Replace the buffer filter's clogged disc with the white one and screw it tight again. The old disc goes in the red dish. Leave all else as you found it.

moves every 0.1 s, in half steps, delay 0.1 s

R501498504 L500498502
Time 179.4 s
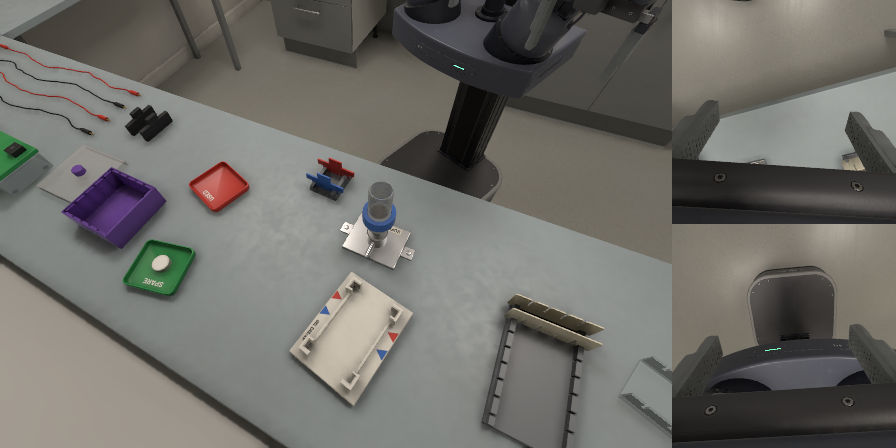C558 R550587442500600500437500577110e548503516 L589582369500600500563500423110e643507424

B503499503
B510497510
B522495521
B533492532
B543490541
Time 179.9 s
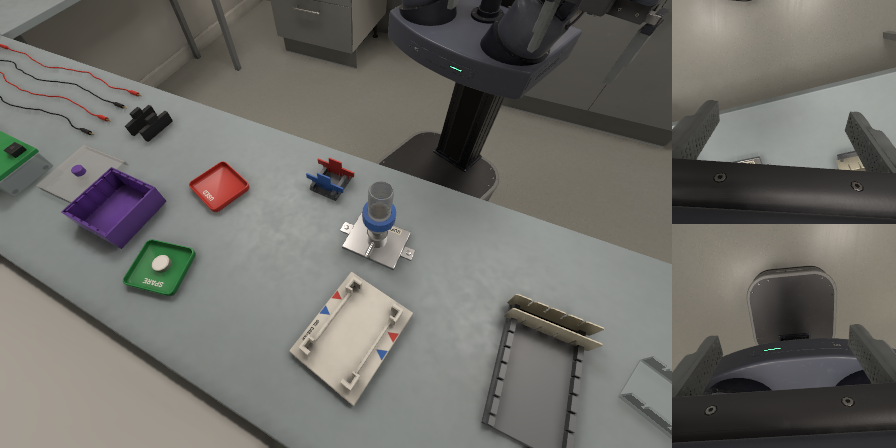C558 R547586438500600500434500575110e543503513 L589581367500600500566500425110e641507423

L496500501 B551488550
B560487558
B564487563
B567486565
B571486569
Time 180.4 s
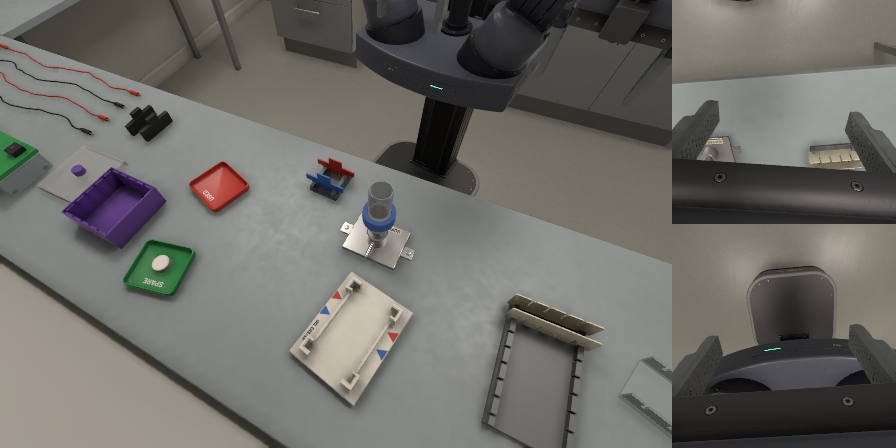C558 R534587413500600500421500561110e518503488 L588581351500600500579500439110e630507417

R500500500 B570486568
B569486566
B563486561
B558487557
B550489549
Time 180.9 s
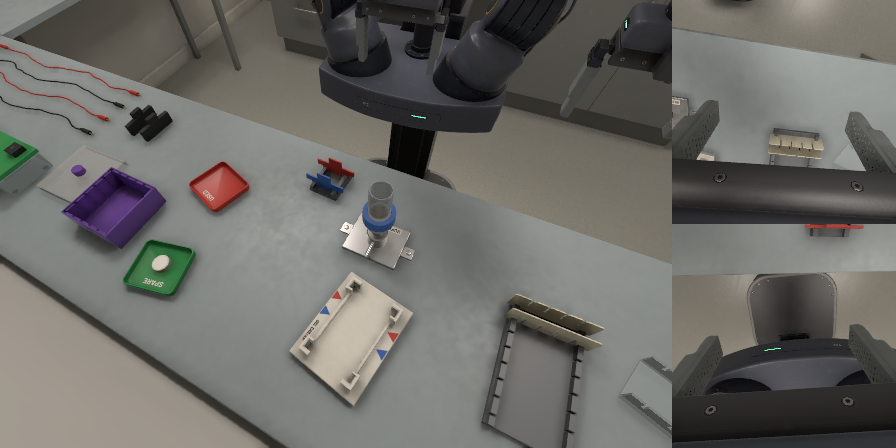C558 R524587380500600500409500541110e491503450 L592582333500600500591500459110e617507407

B541491539
B530493529
B519495519
B508498509
hold
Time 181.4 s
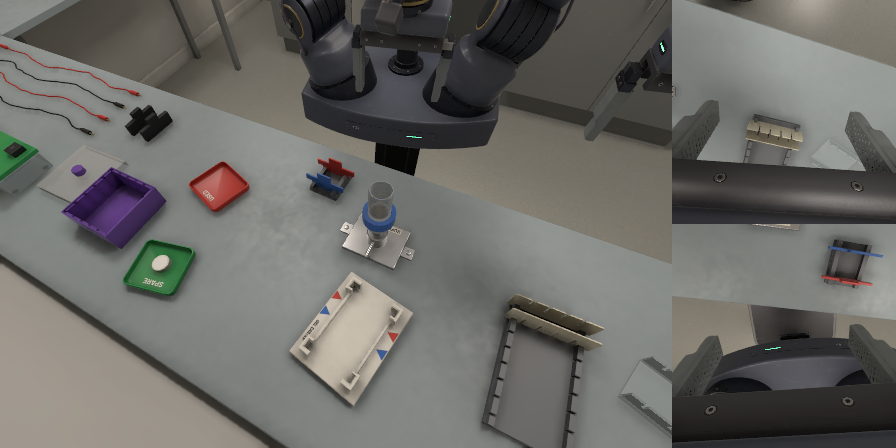C558 R523587364500600500405500530110e481503426 L595582324500600500595500470110e611507400

hold
hold
hold
hold
hold
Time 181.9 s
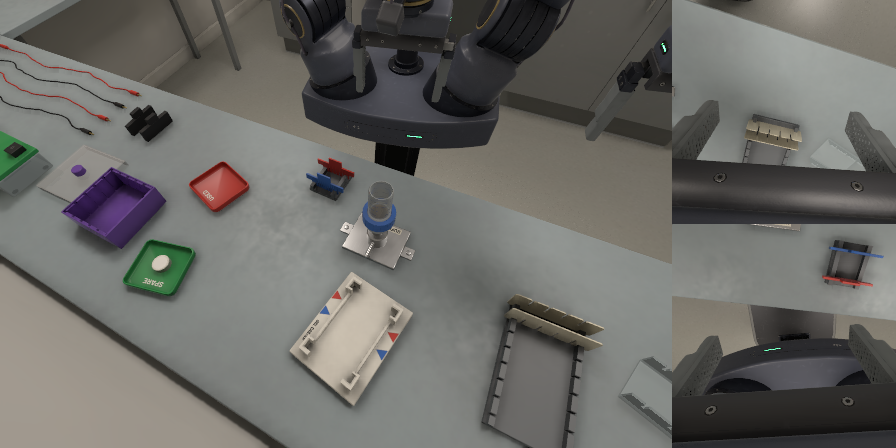C558 R523587364500600500405500530110e481503425 L595582325500600500595500470110e611507400

hold
R484502501500500500497 L487502505500518500500
R463506497500500500489 L472504503500538500496
R435512492500502500500 L450508506500566500500
R415516490500502500480 L436512506500586500493
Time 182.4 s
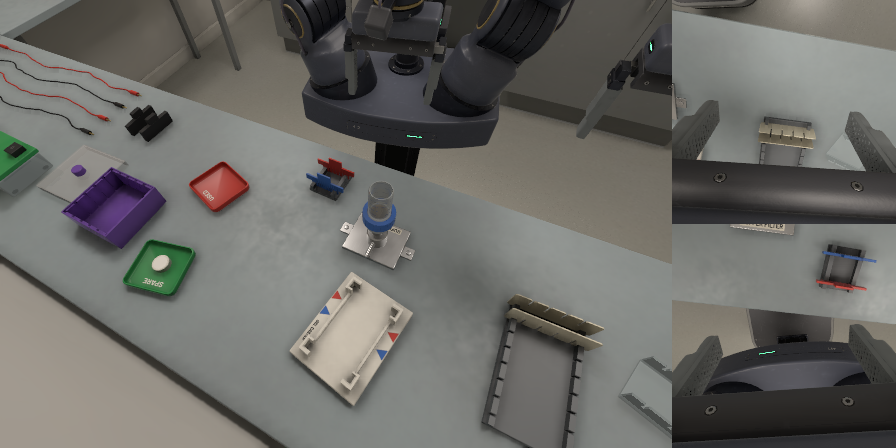C558 R519588363500600500405500530110e480503426 L592582325500600500589500454109e611507399

R400518489 L424516508500602500500
R396518487500502500485 L424516508498606500497
R394520488 L422514509498610500500
R396520487498502500492 L424516508500610500500
R396520487 L422516507500610500500
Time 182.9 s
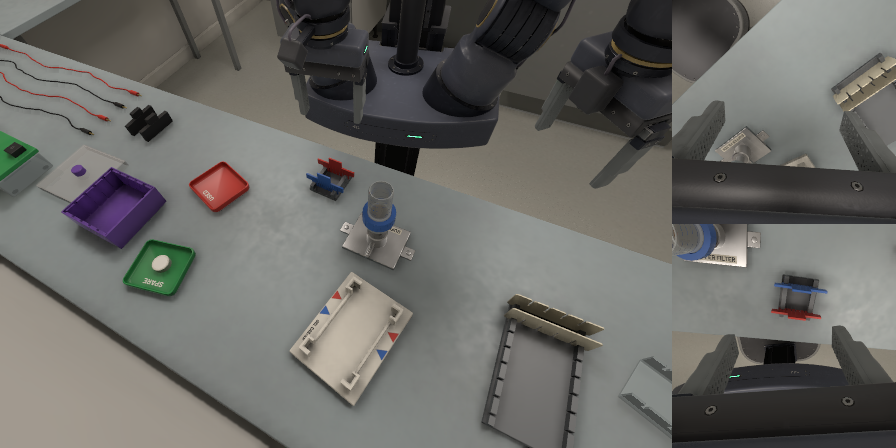C558 R493593360500600501405500532074e472504428 L573587326500600500518500402100e609507394

R397518485498502500491 L422516507500608502495
R397518485500502502500 L422516509500608502500
R398518487500502502493 L424516508500608500497
R406518490 L424516507498608500500
R421516491498502500500 L424514507498608500497
